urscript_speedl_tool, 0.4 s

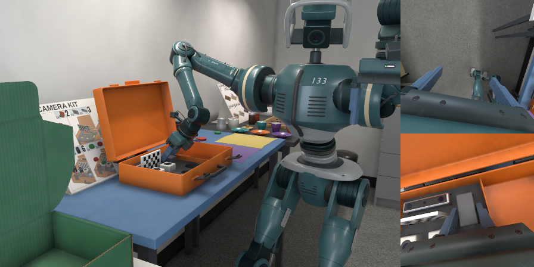R -116 358 1245, -54 79 29, 47 0 88, 43. L 362 118 666, 0 100 0, -74 0 68, 110. Base. Camera 417, 0 21 98, 100 -1 0

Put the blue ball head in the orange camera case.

speedl(in_tool([0.075, 0.000, -0.099, 0.03, -0.06, -0.07]), a=5) # right
rq_move(126) # right
speedl(in_tool([0.000, 0.000, 0.000, 0.00, 0.00, 0.00]), a=5) # left
rq_move(0) # left
set_base([0.000, 0.000, 0.000])
